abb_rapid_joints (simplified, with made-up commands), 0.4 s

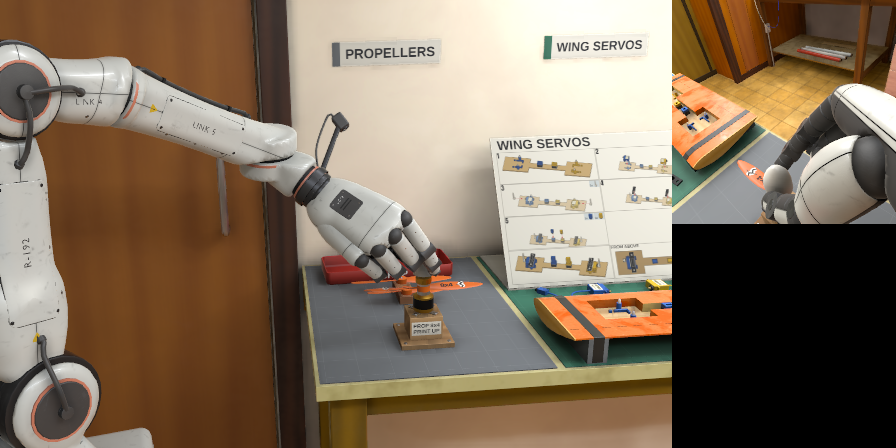R joints -33 -4 118 -80 69 136, 613 134 129, 65 15 -74, 23 -97 0, 13, tips 21 43 176, 23 90 178, 9 64 89, -14 61 80, -31 59 72. Torso joints 360. Camera 189 -828 517, 27 92 -29, 96 -29 -3
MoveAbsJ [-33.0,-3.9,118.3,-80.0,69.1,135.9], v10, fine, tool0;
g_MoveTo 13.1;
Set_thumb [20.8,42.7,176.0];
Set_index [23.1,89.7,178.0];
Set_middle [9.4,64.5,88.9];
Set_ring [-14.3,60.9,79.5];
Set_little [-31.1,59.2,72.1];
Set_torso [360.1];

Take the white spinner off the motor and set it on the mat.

MoveAbsJ [-33.0,-5.2,115.6,-78.9,71.6,131.1], v80, fine, tool0;
g_MoveTo 0.0;
Set_thumb [26.8,80.7,161.0];
Set_index [28.5,51.3,161.7];
Set_middle [9.4,64.5,88.7];
Set_ring [-14.5,61.3,79.2];
Set_little [-30.5,59.2,72.1];
